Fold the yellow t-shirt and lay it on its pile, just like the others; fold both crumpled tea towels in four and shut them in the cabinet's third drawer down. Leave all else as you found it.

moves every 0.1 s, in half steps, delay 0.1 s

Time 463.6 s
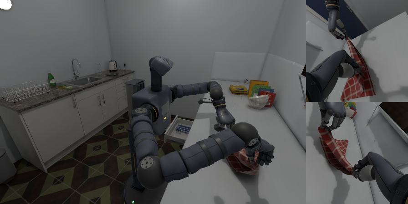C524 R599608353523597495582484555000t515538625i522552626m501552627r488547621l472548610e497592325 L596615409513599494497507600000t511457625i522453625m501450626r487453622l472451610e617583510

R472464527501502498500e481480498 L512444542501518494500e493476545
R473462530501502498500 L512444542501518494500
R474460539500502496500 L509446543502516496500m504512494
R475456546500502496500 L506448545502514496500
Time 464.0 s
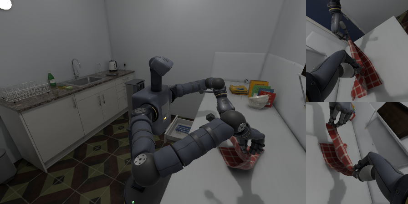C524 R594601359524597495583482553000t515538625i522552626m501552627r488547621l472548610e494589325 L598604417516598492509507599000t511457624i522453625m501450626r487453622l472451610e616579518

R476454548500502496500 L506450545501512494500
R477454551500502496500 L507452543501512494500
R476454553500502496500 L507452543501512494500
R477454551500502496500 L506450545501512494500
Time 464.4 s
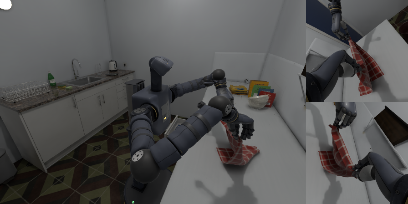C524 R588590371528596494583479552000t515538625i522552626m501552627r488547621l472548610e494584325 L600592427520597490520506598000t513453623i521455624m504448627r487453622l472451610e613576527

R477454551500500496500 L504450544501512494500i497515492
R477454551500500496500 L504452544502514495500
R477454551500502496500e510466507 L506452545502514495500e487482525
R477454551498502495500 L507450543501512494500
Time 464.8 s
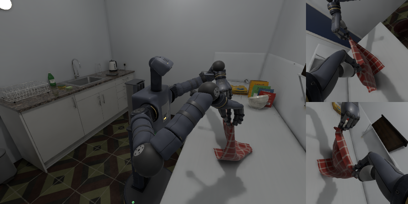C524 R583580382532595493582476551000t515538625i522552626m501552627r488547621l472548610e496578326 L601581437523597489530504595000t512453623i521455624m504448627r487453622l472451610e611574532

R477454551 L506450545501512494500
R476454553500502496500 L506452545501512494500
R477454551500502496500 L507452543501512494500
R477454547500502496500 L506452540501512494500
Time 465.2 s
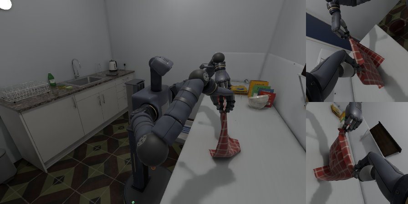C524 R578570393535593492582473550000t515538625i522552626m501552627r488547621l472548610e500571329 L603571446527595487538502592000t512452623i521455624m504448628r487453622l472451610e609571536

R482456531500500496500 L498452528
R485456513 L492454514501502498500t507470484
R488456503501500498500 L489456504501502498500
R488456501502500496500 L488456501
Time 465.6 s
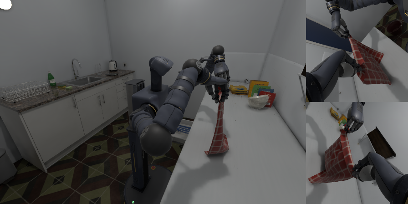C524 R575560398537592492582472550000t515538625i522552626m501552627r488547621l472548610e502565331 L602561451528595486542501591000t512452623i521455624m504447628r487453622l472451610e608567535

R489456504500498496500e496476509 L489456504499500497500
R489456506 L490456507
R489456506499500497500 L490456508e490472493
R489456504500500496500 L489458506498500499500
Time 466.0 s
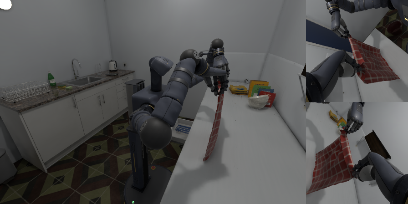C524 R573551399540591492581470551000t515538625i522552626m501552627r488547621l472548610e501560333 L600551452529594485542501591000t512452623i521455624m504447628r487453622l472451610e606562533

R489456504500500496500 L489458506499500497500
R489460504 L491460505
R492476503501500498500 L494474504
R497492501
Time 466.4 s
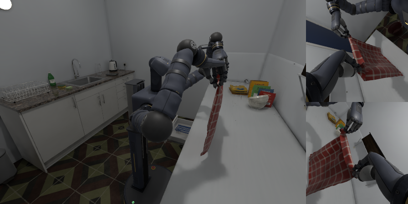C524 R571543399542591492580468551000t515538625i522552626m501552627r488547621l472548610e502557335 L598543453531594485542501591000t512452623i521455624m504447628r487453622l472451610e605557531

hold
hold
hold
hold
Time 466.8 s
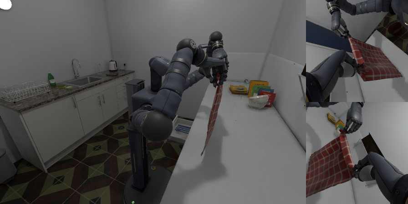C524 R571543399542590492580467551000t515538625i522552626m501552627r488547621l472548610e502557335 L598543453531594485542501591000t512452623i521455624m504447628r487453622l472451610e605557531

hold
hold
hold
hold
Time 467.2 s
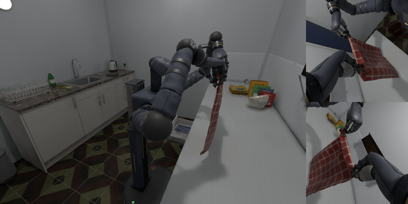C524 R571543399542590492580467551000t515538625i522552626m501552627r488547621l472548610e502557335 L598543453531594485542501591000t512452623i521455624m504447628r487453622l472451610e605557531

hold
hold
hold
hold
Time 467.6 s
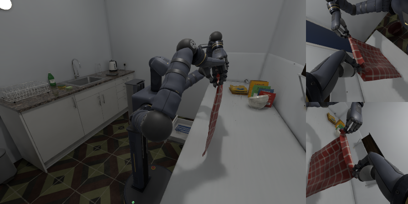C524 R571543399542590492580467551000t515538625i522552626m501552627r488547621l472548610e502557335 L598543453531594485542501591000t512452623i521455624m504447628r487453622l472451610e605557531

hold
hold
hold
hold
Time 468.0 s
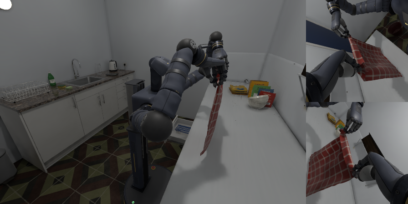C524 R571543399542590492580467551000t515538625i522552626m501552627r488547621l472548610e502557335 L598543453531594485542501591000t512452623i521455624m504447628r487453622l472451610e605557531

hold
hold
hold
hold
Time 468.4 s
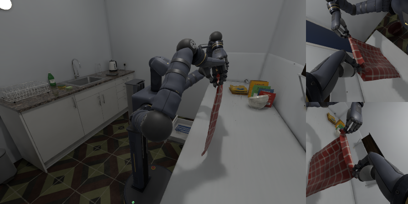C524 R571543399542590492580467551000t515538625i522552626m501552627r488547621l472548610e502557335 L598543453531594485542501591000t512452623i521455624m504447628r487453622l472451610e605557531

hold
R500514500 L501514498t506471485i497514493
R502530501t503531486i497482492 L501530498t506473487m501514493
R503538499m503489495 L503538499t506475488i497513494
R503538499t503530487i497483493 L503538499t506476488m502513493
